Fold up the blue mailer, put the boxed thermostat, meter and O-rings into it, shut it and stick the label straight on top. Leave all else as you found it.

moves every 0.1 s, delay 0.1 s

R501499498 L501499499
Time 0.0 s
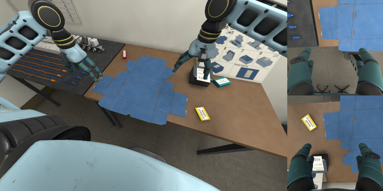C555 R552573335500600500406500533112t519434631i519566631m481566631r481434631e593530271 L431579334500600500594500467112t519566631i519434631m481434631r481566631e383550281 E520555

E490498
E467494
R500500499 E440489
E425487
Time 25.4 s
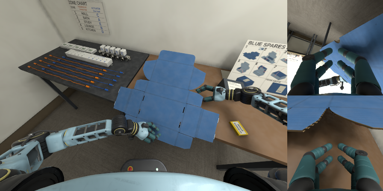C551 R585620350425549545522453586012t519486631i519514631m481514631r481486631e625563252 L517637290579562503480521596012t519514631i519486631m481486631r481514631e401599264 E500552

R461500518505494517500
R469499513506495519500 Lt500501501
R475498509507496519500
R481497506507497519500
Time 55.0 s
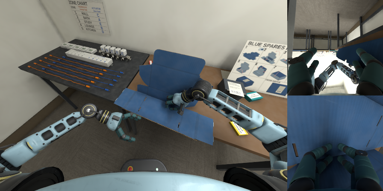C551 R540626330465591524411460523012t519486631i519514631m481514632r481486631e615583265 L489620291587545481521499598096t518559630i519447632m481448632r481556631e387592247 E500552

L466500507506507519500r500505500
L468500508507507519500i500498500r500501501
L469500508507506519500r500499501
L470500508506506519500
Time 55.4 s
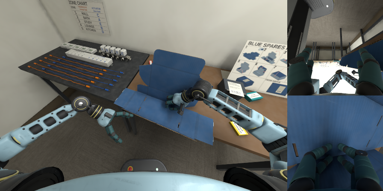C551 R540626330465591524411460523011t519486632i519514631m481514632r481486631e614583265 L474621293572566478531498595112t518566631i519434631m481434631r481568631e383584249 E500552

L470500507506506519500
L470500507506507519500
L472500507506506519500
L481500505504504514500
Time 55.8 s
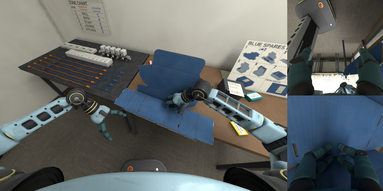C551 R540626330465591524411460523011t519486632i519514631m481514632r481486631e614583265 L463621296554581478538499592112t518566631i519434631m481434631r481566631e381579252 E500552

Rt501482503
L498500500501501502500
hold
hold
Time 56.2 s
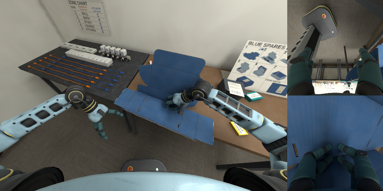C551 R540626330465591524411460523011t519486631i519514631m481514632r481486631e614583265 L459621297546586479541500591112t518566631i519434631m481434631r481566631e381578253 E500552

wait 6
Rt501482504
hold
hold
L514500519
L528500535
L541500537
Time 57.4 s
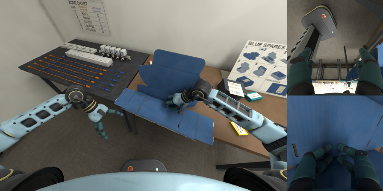C551 R540626330466591524411460523012t518486631i519514631m481514632r481486631e615584265 L460621298546586480541500591112t518566631i519434631m481434631r481566631e382579254 E500552

L548500526
L551499508
L552499494r500503499
L550499481r500503499
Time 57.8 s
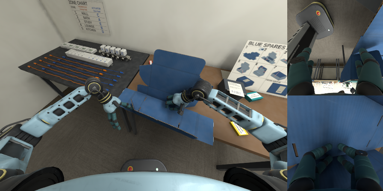C551 R540626330466591524411460523012t519486631i519514631m481514632r481486631e615583264 L474622308546586479541501591112t518566631i519434631m481434631r481564632e395589268 E500552

Rt501482505 L546499475
L531499480r500501499
L513500492
L488500513r500499500
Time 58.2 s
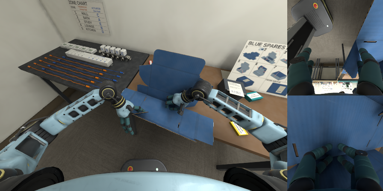C551 R540626330465591524411460523011t519487631i519514631m481514632r481486631e614583265 L490621302546587480541500591112t518566631i519434631m481434631r481568630e403593273 E500552

Rt501481504 L469500530r500498501
L456500541
L454500545r500497501
L462500551r500499501e502492510
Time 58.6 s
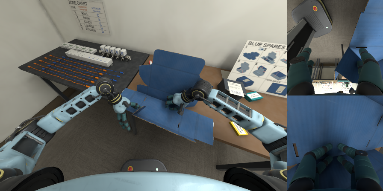C551 R540626330465591524411460523011t519487631i519514631m481514632r481486631e614583265 L482621310546586479541500591112t518566631i519434631m481434631r481567631e400591273 E500552

L472500557
L482500562
L488500564501499501500
L499501564
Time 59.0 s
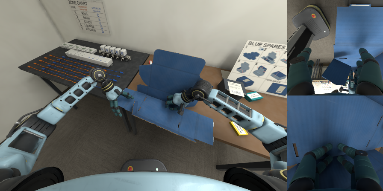C551 R540626330466591524411460523011t518486631i519514631m481514632r481486631e615583265 L471621326547586479541500591112t518566631i519434631m481434631r481566631e403588278 E500552

L510502562
L520503561501498501500
Rt501481503 L527503554
L536502530
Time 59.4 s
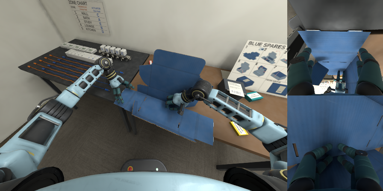C551 R540626330466591524411460523011t519486631i519514631m481514632r481486631e614583264 L471622351547586478540501591112t518566631i519434631m481434631r481566631e418581292 E500552

L540501502502500502500
L527500481502503501500
Rt501480504 L508500470502505501500
L493500465501508500500
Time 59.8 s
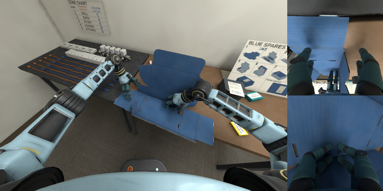C551 R540626330465591524411460523011t519486631i519514631m481514632r481486631e614583264 L482623357546586479540501592112t518566631i519434631m481434631r481566631e429578297 E500552

L489500463500510500500
L496500464500513500500
L506500466499513500500r500499500
L520498474499509500500
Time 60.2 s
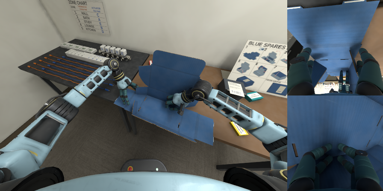C551 R540626330465591524411460523012t519486631i519514631m481514632r481486631e615583264 L481622344543587475550499586112t518566631i519434631m481434631r481567631e420583292 E500552

L531496482499504500500r500498500e514506501
L538496488499497500500r500498500e518507502
Rt501481505 L541497491500491500500
L540498489500487500500
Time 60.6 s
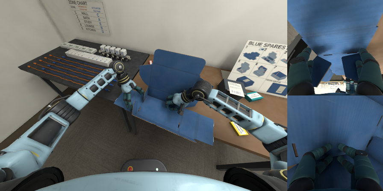C551 R540626330465591524411460523012t519486631i519514631m481514632r481486631e615583264 L489622337541587472555500583112t518566631i519434631m481434631r481564632e422586291 E500552

L538499487500487499500r500503499
L527500489500490499500
Rt501481504 L516500493r500504499
hold
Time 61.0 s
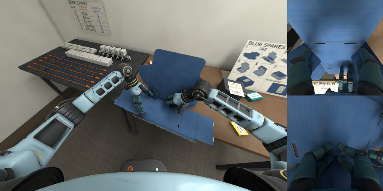C551 R540626330465591524411460523011t519486631i519514631m481514632r481486631e614583264 L502621334545587478543500590112t518566631i519434631m481434631r481564631e426588291 E500552

L499500500500499500500r500503499
L483500507
L465500514
L450500520
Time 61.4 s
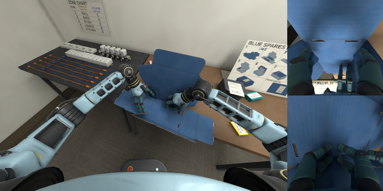C551 R540626330465591524411460523011t519486631i519514631m481514632r481486631e614583264 L503621333546587479541500591112t518566631i519434631m481434631r481566631e425588291 E500552

L446500522
L461500516
L480500508r500499500
hold
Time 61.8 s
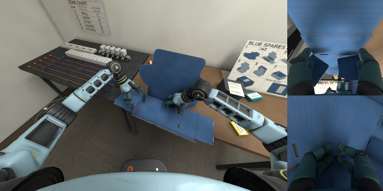C551 R540626330465591524411460523012t519486631i519514631m481514632r481486631e615583264 L485621340546586480541500591112t518566631i519434631m481434631r481567631e418586289 E500552

hold
hold
hold
hold
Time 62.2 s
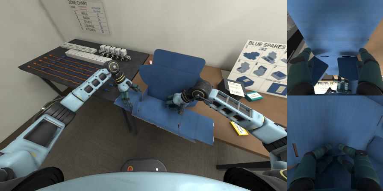C551 R540626330465591524411460523011t519486631i519514631m481514632r481486631e614583264 L484621341546587480541500591112t518566631i519434631m481434631r481566631e417586289 E500552

L489497488495498495500
L476495478490495489500
Rt500481504 L466494470487493485500
L465494468486492484500e466515465
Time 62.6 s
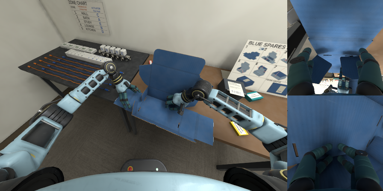C551 R540626330465591524411460523011t519486631i519514631m481514632r481486631e614583264 L480620338551583477539502592112t518566631i519434631m481434631r481566631e413587286 E500552

L469495467486491483500
L474497466488490483500
L480499465492488482500
L486501465495487482500
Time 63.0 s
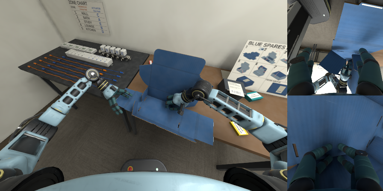C551 R540626330465591524411460523011t518486631i519514631m481514632r481486631e615583264 L471618328567569472531509595112t518566631i519434631m481434631r481566631e401592272 E500552

L491503466497486482500
Rt501481504 L494504467498486482500
Rt502481503 L496504467499485482500
L496505467499485482500
